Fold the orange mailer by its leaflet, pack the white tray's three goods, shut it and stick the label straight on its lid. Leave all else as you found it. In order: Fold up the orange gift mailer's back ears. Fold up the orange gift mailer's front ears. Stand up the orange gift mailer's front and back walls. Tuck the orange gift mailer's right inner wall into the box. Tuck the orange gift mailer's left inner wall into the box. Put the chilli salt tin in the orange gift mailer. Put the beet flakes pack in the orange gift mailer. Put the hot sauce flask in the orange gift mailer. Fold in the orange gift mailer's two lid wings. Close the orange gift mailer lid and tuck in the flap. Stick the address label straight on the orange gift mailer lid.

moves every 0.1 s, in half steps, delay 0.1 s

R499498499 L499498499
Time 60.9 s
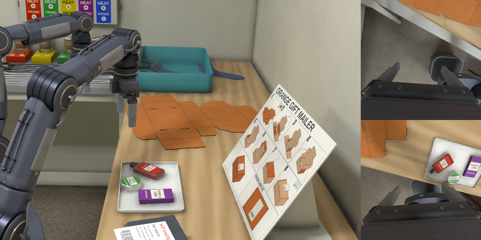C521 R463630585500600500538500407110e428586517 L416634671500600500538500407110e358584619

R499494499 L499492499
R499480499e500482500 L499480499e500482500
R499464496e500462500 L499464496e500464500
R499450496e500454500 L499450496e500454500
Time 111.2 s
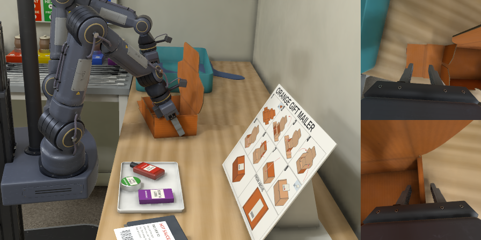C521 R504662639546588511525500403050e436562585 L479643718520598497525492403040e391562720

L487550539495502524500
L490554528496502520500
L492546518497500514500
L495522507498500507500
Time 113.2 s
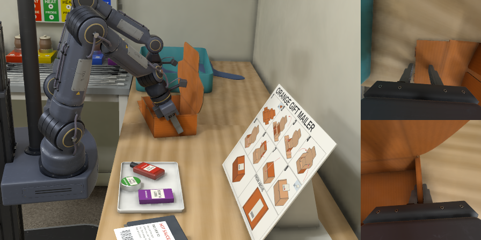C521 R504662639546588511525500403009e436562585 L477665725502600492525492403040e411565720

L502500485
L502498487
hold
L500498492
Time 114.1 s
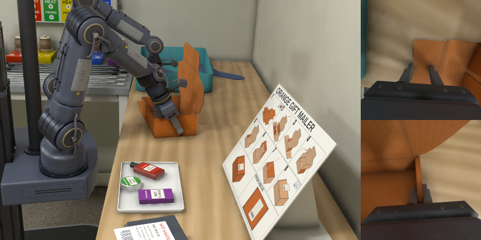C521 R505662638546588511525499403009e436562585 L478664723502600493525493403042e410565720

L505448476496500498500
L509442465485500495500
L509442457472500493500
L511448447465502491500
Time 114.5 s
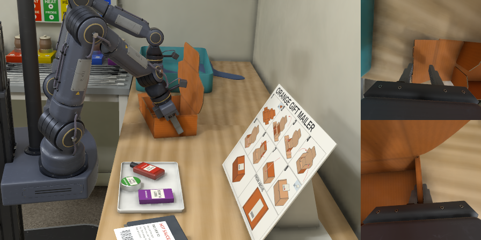C521 R505662638546588511524499403009e436562585 L479653720503599487525487404042e405564720

L514458441464502490500
L514470438466500490500
L514484441471500492500
L509506454482500495500
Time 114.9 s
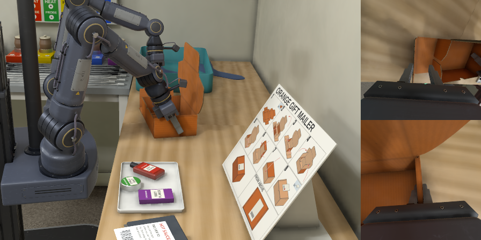C521 R505662638546588511524499403009e436562585 L482646710509594467523466409041e403564721

L506526468
L499542493500500500500
L493550520507500502480
L485536540518500505500
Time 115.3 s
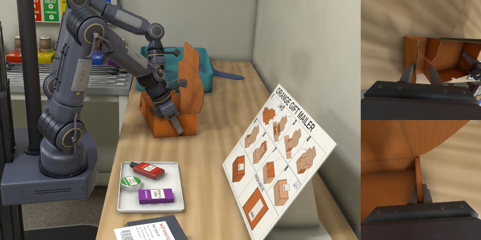C521 R505662639546588511525499403009e436562585 L483650704510591461523459412040e406564721

L484526550528500507500
L490512534521500505500
hold
hold
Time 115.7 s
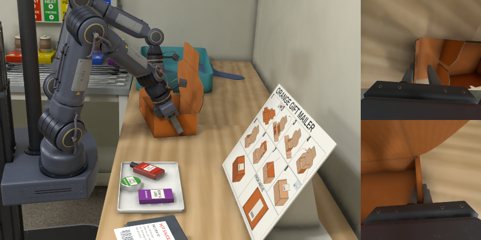C521 R504662639546588511525500403009e436562585 L481656712506597475524474407021e407564720

L499500499501500499480
hold
L499498499500500500500
hold
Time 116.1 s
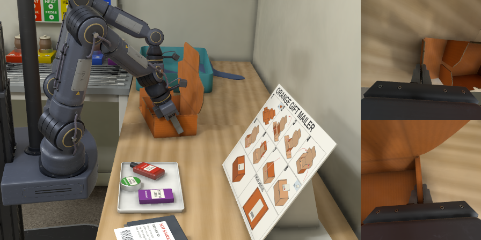C521 R505662638546588511525499403009e436562585 L481656713507597476524475406003e407564720

L500496492500500500500
L501484486510500502500
L502468479521500505500
L506456471529500508500
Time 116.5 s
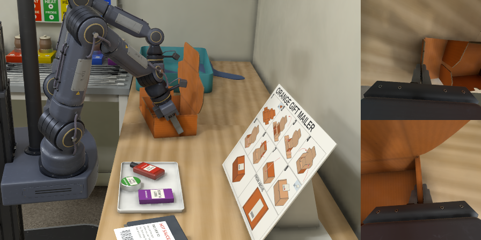C521 R505662638546588511525499403009e436562585 L481655713505598480525480405002e407564720

L507454464532500509500
L509454457532500509500
L511456450531500507500
L513460440532500509500
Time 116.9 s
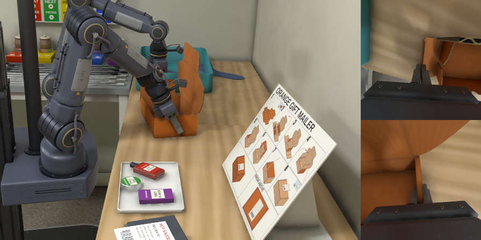C521 R505662638546588511525499403009e436562585 L483644706498600509525510404002e411563711

L514468433532500509500
L514480433531500507500
L514490436532502509500
L512502448532502509500
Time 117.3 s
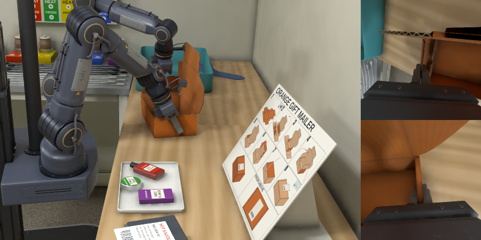C521 R505662638546588511525499403009e436562585 L486638693491593535523537410002e421564697

L509508459531500507500
L504510478517500504500
hold
hold
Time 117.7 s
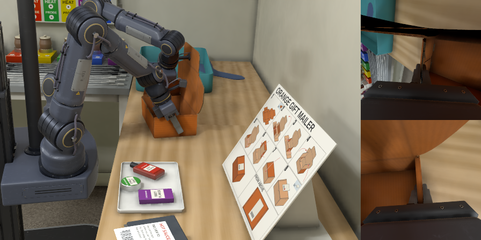C521 R505662638546588511525500403009e436562585 L487638687486584553521555419002e427567688

L499500501500500500500
hold
hold
hold
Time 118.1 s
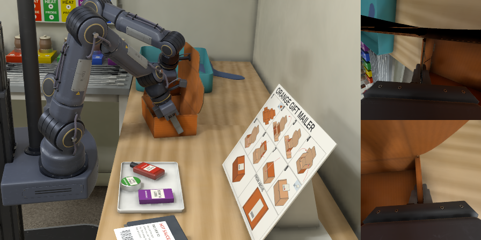C521 R505662639546588511525500403009e436562585 L487638687486583553521555419002e427567688

L497498500500500500500
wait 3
L500500500500500500514
hold
hold
L497498500499500499500
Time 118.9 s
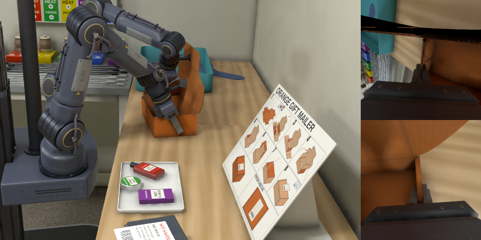C521 R504662639546588511525500403009e436562585 L487638687486583554520556419002e428567687

hold
L497498500
L499500501500500500514
L502514487487502495500
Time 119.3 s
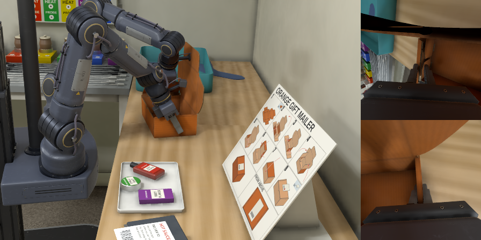C521 R504662639546588511525500403009e436562585 L487638687486583553521555419023e427567688

L507532466472502487510
L509538454465504480500
L509536451469506475467
L510536458474508472500
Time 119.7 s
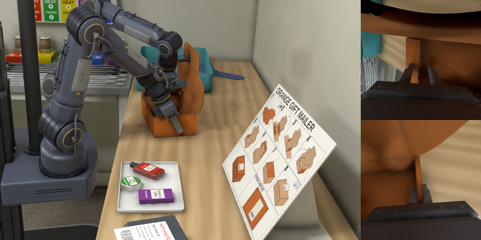C521 R504662639546588512525500403009e436562585 L489643681494591540523540411040e425566691

L511544468479508471500
L509548486486506467500
L506550503493506463500
L504540513497508467500
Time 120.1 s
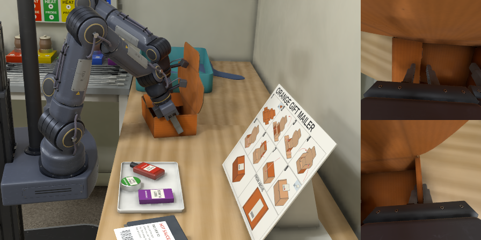C521 R505662639546588512525500403009e436562585 L491652674517595526525522406022e420564695

L501524516497506473500
L502512517498504477500
L501508518498502480500
L500506527498502477500
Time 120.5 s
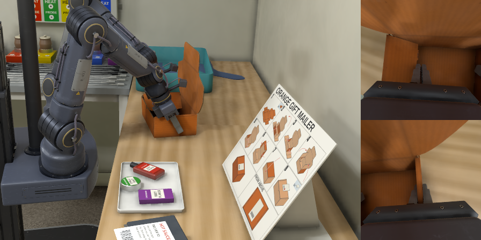C521 R504662639546588512525500403009e436562586 L492659677539589523524514404003e413562697

L503504536498502474500
R497500494 L500506535501500480500
L499510525502498490540
L498510521502498496540
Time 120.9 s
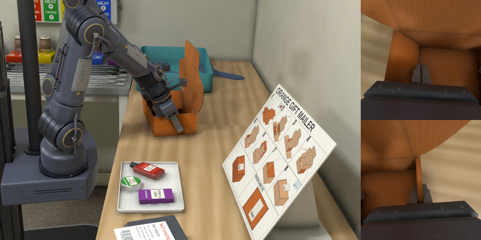C521 R505661640547587513524501403009e436562586 L493660681551583520523509403003e409561698

R499504487498498504500 L498504518501498499540
L499500517501496499540
L499500517500496497540
L498498518500498497528
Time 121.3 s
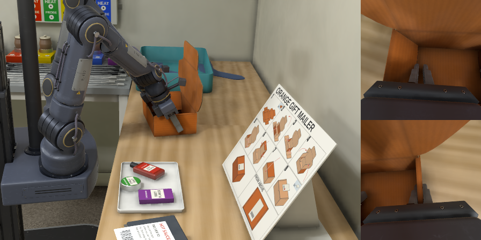C521 R505661641548587513525500403009e436562586 L493662681551583520524509403026e410561697

hold
L498498524
R500506479 L498498524
hold
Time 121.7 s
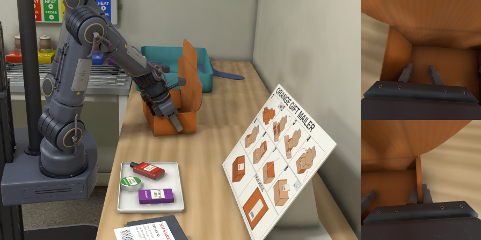C521 R504661641547587514525502403009e436562586 L493662681552584519523507403044e410561697

R501506477 L498496524
R503506473 L498496524
R504506469 L496494525
R503506468 L496492528
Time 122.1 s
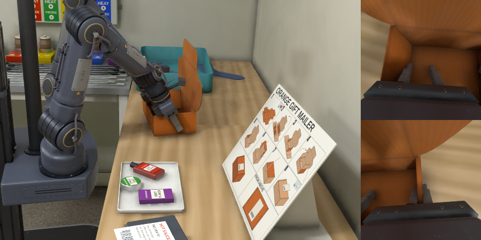C521 R504661641547587514525502403009e436562585 L493661681552584519524507403045e410561697

R503506468 L494492529
L494498529
R504510469 L494510529
R504510472 L494518529
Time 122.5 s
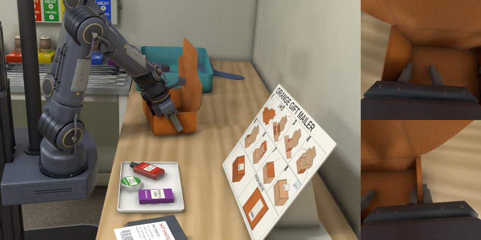C521 R504660641547587515525503403009e436562585 L493661681552583519524507403045e410561697

R502506479 L494524529
R501504480 L494522529
L496516531
hold
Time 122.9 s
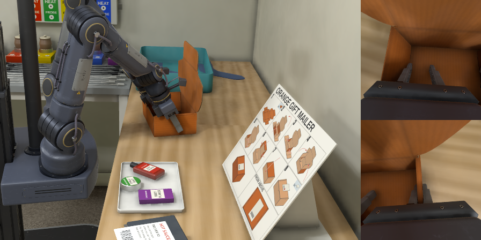C521 R504661641546588512525500403009e437562587 L493663681552583518523506403046e411561696

L496514531507496499500
hold
L494512529507496499497
L496498522506496500500
